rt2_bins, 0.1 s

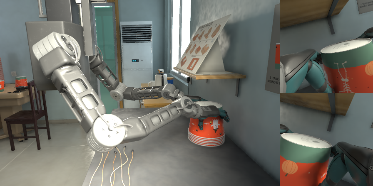R 672 -78 116, 41 38 -83, 89 0 45, 96, tips 15 -12 122, 21 99 126, 4 106 125, -13 107 122. L 673 67 111, 40 -38 -84, -90 2 -44, 96, tips 15 13 123, 21 -100 126, 4 -106 125, -13 -107 122. Base. Camera 302 -907 453, 3 98 -21, 100 -4 -2

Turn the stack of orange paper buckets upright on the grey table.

0 128 128 128 128 128 128 28 128 128 128 128 128 128 128 128 128 128 128 128 128 128 128 128 128 128 26 128 128 128 128 128 128 128 128 128 128 128 128 127 128 130
